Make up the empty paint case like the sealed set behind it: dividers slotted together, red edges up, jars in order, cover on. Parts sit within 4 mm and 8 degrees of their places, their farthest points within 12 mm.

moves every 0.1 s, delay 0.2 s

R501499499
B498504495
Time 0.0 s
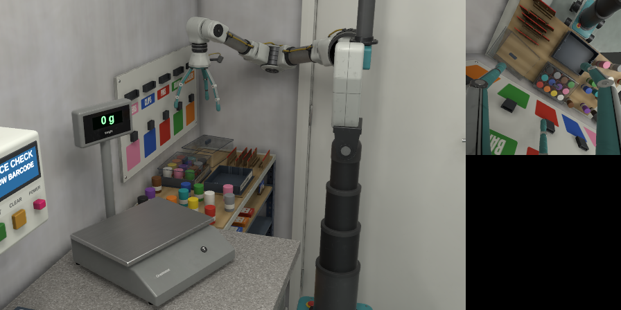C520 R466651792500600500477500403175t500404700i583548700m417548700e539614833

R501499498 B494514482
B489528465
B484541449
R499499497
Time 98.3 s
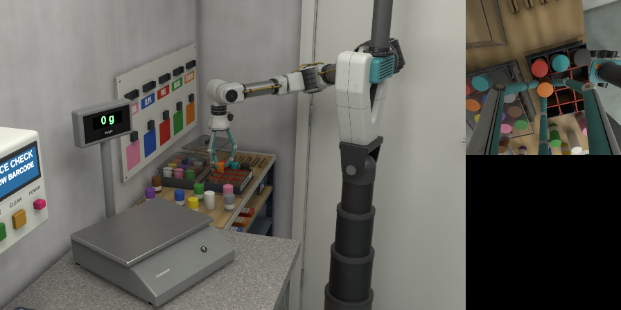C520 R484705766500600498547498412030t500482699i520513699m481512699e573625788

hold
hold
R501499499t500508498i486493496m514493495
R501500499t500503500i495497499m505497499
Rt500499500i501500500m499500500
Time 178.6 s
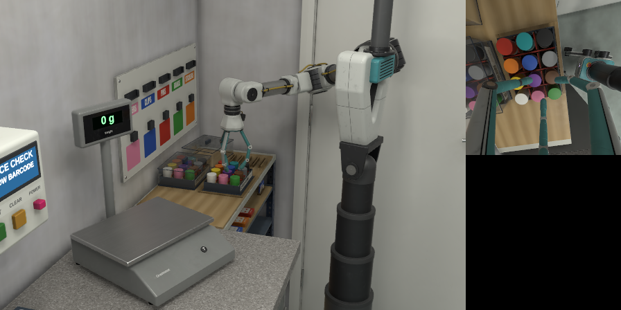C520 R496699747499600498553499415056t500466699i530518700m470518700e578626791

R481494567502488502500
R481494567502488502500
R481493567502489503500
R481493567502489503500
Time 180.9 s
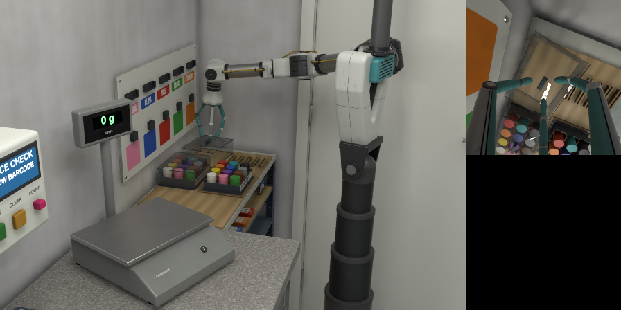C520 R472696828490599503589510455056t500466699i530518700m470517700e563613787

hold
R501501498t500505500i495497500m505497500
R502504497t500511500i490494500m509494500
R502509497t500504500i495497499m505497499
R502512497i499499500m501499500
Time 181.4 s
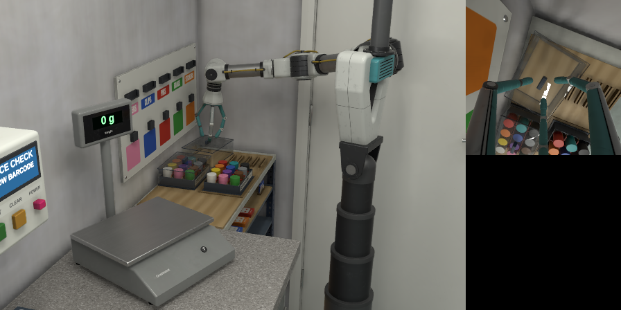C520 R473696828490599503589510455050t500469699i527516700m473516700e564613787

R501512498t500502500i498499500m502499500
R501509498t500507499i493496499m507496499
R501504498t500501500i498499500m501499500
Rt500501500i498499500m502499500
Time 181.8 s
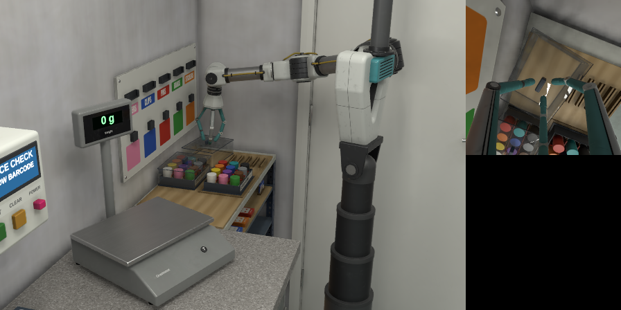C520 R473701828490599503589510455039t500474699i522513700m478513699e563615786

R501499498i502501501m499501501
hold
hold
Ri503501501
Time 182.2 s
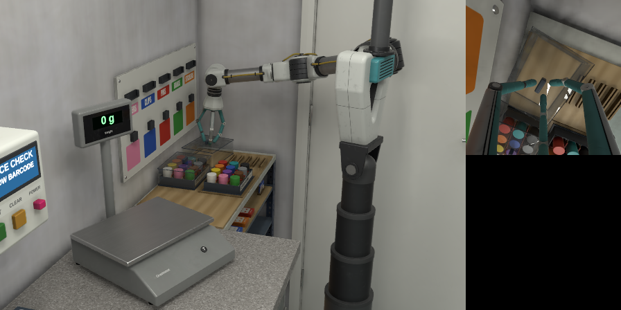C520 R473701828490599503589510455033t500477699i519511699m480512699e563615785

Rt500504500i496498500m505497500
Rt500510500i491495500m509494500
Rt500511500m509495500
Rt500503499i496498499m505497498
Rt500508496i490495495m510494495
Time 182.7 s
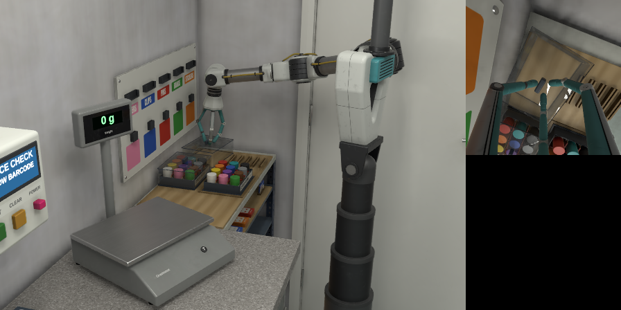C520 R473701828490599503589510455024t500481699i516509699m485509699e563615785

Rt500514493i483489491m518489490
R501496498i484490492
R501492498t500517494i485489493m516489493
R501484498t500517495e500492503
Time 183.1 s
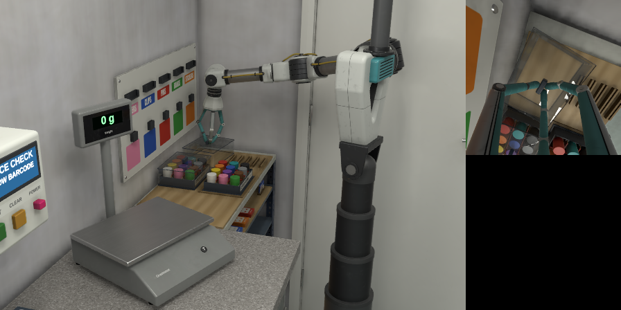C520 R473702828490599503589510455010t500485698i507506697m492506697e563615785

R502475498500499500500e502487506
R503464496500498500500e506482510
R505454491500497499500
R510450481500496499500
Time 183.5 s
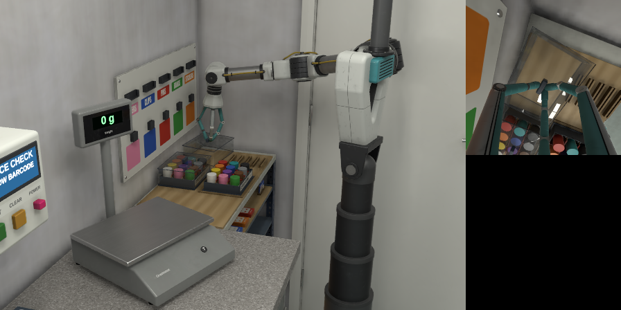C520 R473699828490599503589510455006t500486698i505506696m496506696e564613787

R518455468499496499500
R526467455499495499500
R532482446499496499500
R534493439499495498500
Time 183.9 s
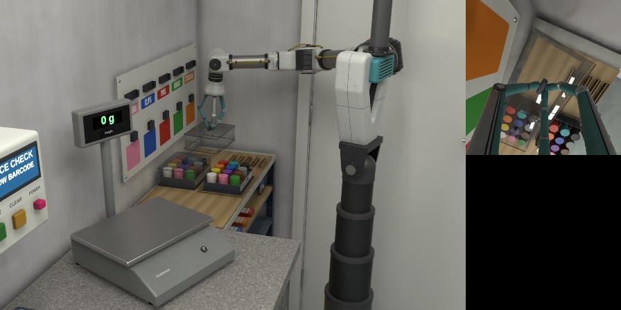C520 R475684823491600503591509459006t500486698i505506696m496506696e571607793

R534498436499496498500e533505513
R531499433499496498500e527503510
R528500432499496498500
R522500430499495498500
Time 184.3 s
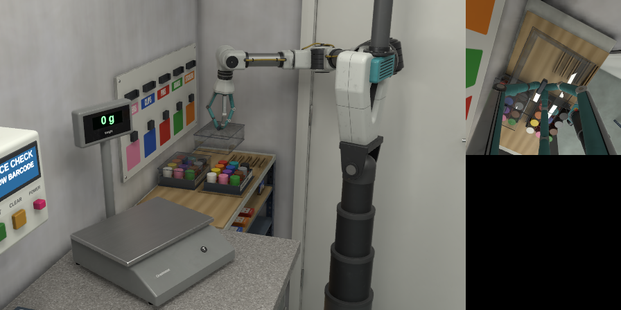C520 R486679805492600502593508464006t500486698i505506696m496506696e584608800

R515500429498495498500
R509500430
R504500434499498499500m514487493
R501502442
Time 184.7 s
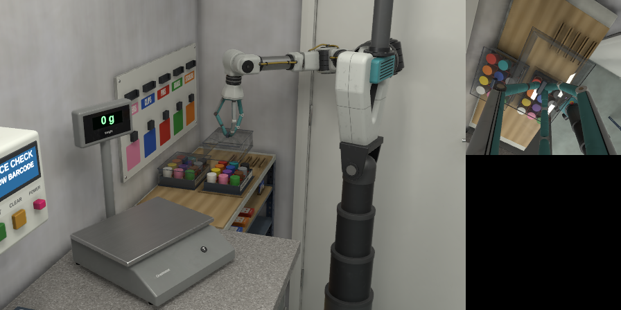C520 R494680785493600501594507468006t500486698i505506696m496506696e589610801

R500504452
R500507466
R500508479
R500507489
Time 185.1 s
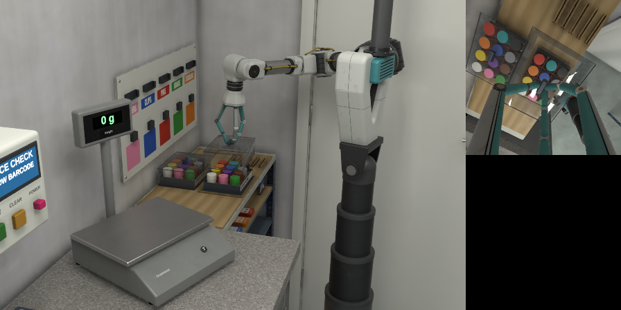C520 R495681762494600500595506470006t500486698i505506696m496506696e583612798

hold
hold
hold
hold
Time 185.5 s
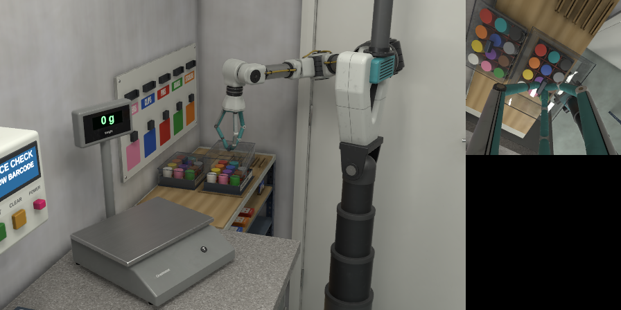C520 R495683757494600500595506470006t500486698i505506696m496506696e581614797

hold
hold
R500499499
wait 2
R499502499
R498505499499501501500
R498511499
R498516499499501501500
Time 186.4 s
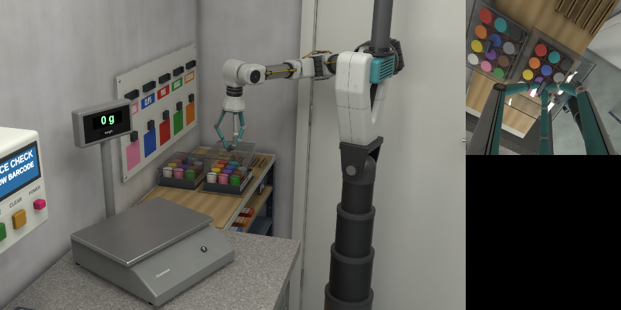C520 R495684757494600500595506470006t500486698i505506696m496506696e581615797

R500519499
R500519498
R501516498500500501500
R500512498
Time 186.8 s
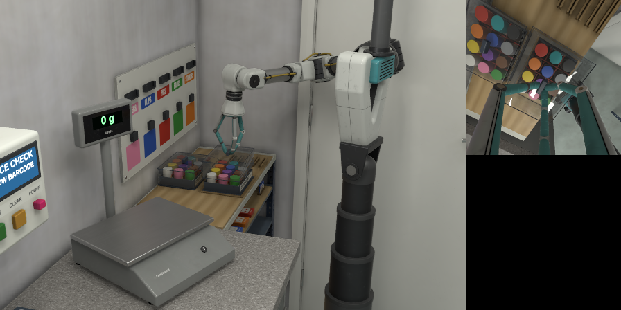C520 R494688757493600499595506469006t500486698i505506696m496506696e582617796

R501507499
hold
Rm514487491
hold
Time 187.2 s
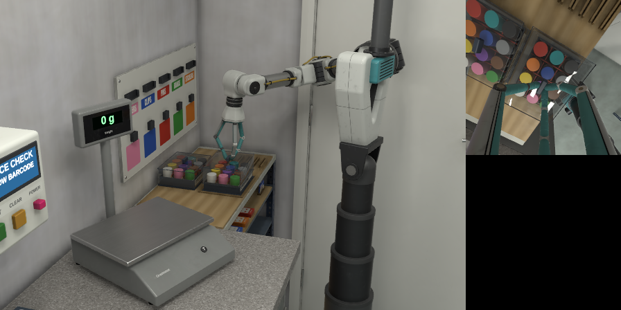C520 R494694757493600499595506469006t500486698i505506696m496506696e583620796

hold
R500501498
R500504498
R500508498
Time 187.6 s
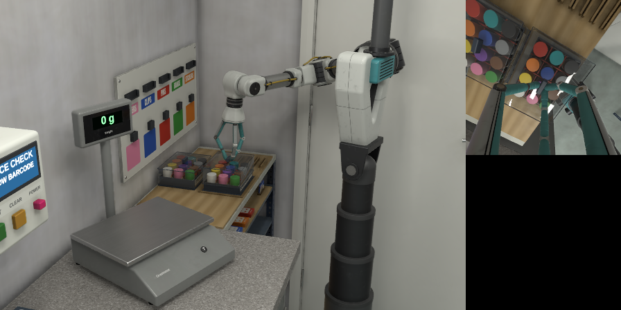C520 R494694757493600499595507469006t500486698i505506696m496506696e583620796

R500511498
R500511498
R501510498
R500506499500500500500
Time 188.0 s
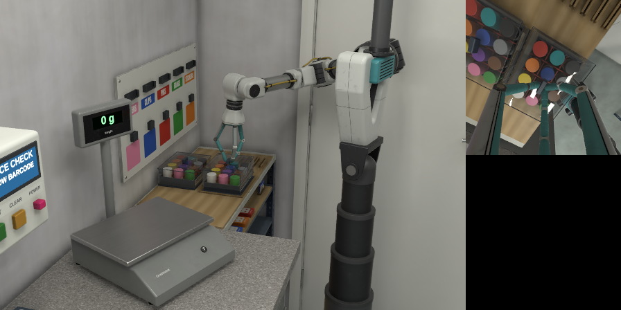C520 R494696757493600499595507469006t500486698i505506696m496506696e583621795

hold
hold
R501499498
hold
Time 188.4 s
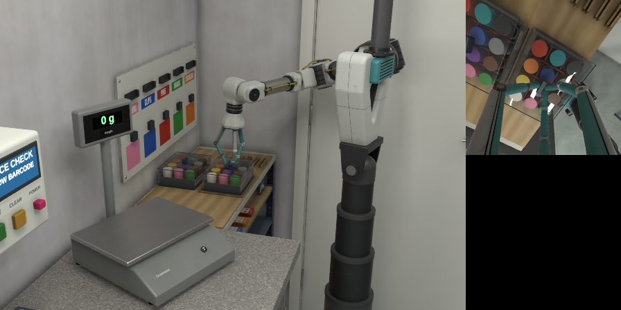C520 R494700757493600499595506469006t500486698i505506696m496506696e583623795

hold
R500499499t500508497i493495497m507493496
R500500499t500499500i500500501m500500501
Ri501500500m499500500
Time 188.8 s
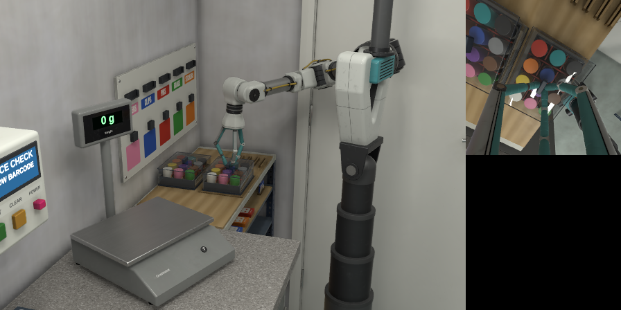C520 R494700757493600499595506469006t500486698i505506696m496506696e583623795

Rt500499500i501501500m499501500
Rt500499500i502501499m498501499
R500498498t500498500i502501500
R500495498t500490500i512505501m487506501
R500489498t500485501i517508503m482508503
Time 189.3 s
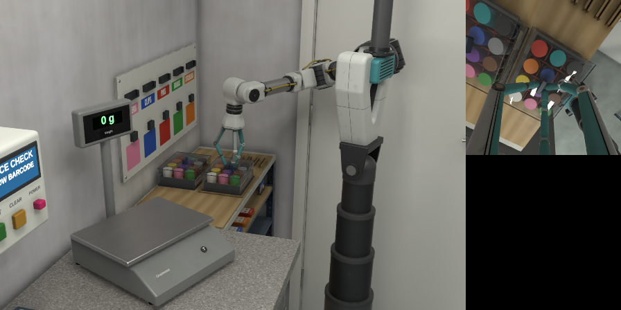C520 R494700757493600498595507469011t500483698i507507696m494507696e583623795

R501480498t500489501i516507502m483507502
R501470499m490504502
R501459499i504501501m496501501
R500453499e497476506
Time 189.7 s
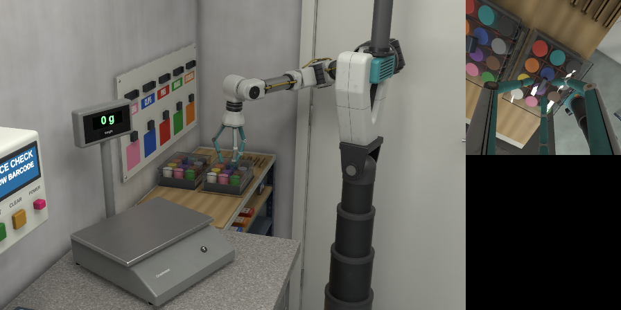C520 R494697756493600498595507469046t500469699i524515699m476515699e583622795

R500454499e497475506
R500458498i501500500
R500468498
R500478498
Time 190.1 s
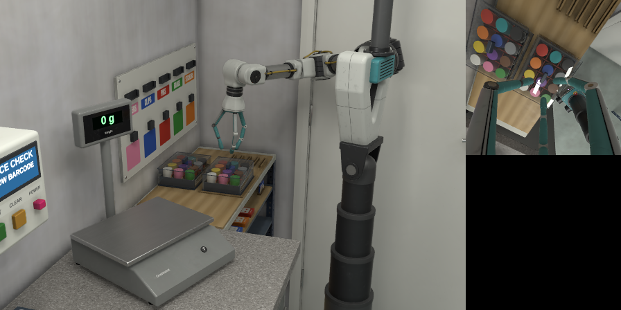C520 R494684757492600499595507469049t500469699i527515700m473516699e582615797

R500488498
R500494499
hold
hold
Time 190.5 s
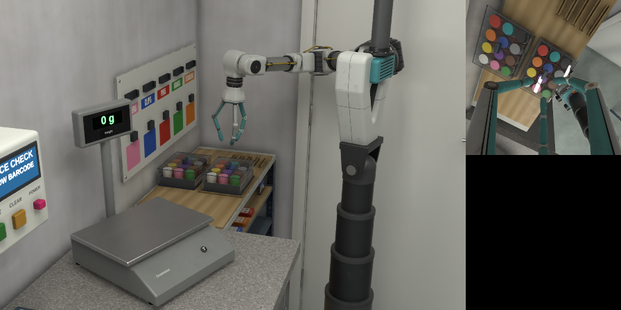C520 R494675757493600499595507469050t500469699i527515700m473516699e581610798

hold
hold
hold
hold
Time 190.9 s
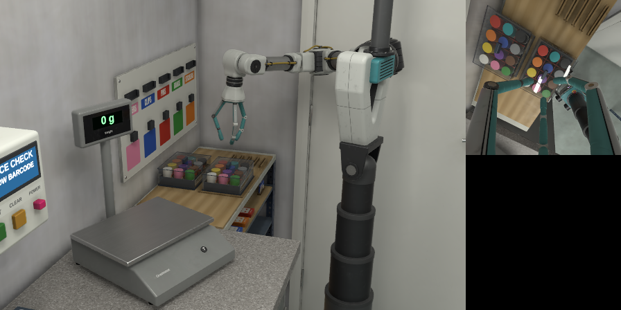C520 R494675757493600498595506469050t500469699i527515700m473516699e581610798

hold
hold
hold
hold
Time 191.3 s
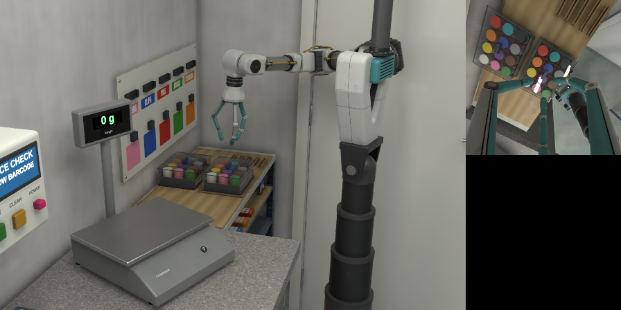C520 R494675757493600498595506469050t500469699i527515700m473516699e581610798

done
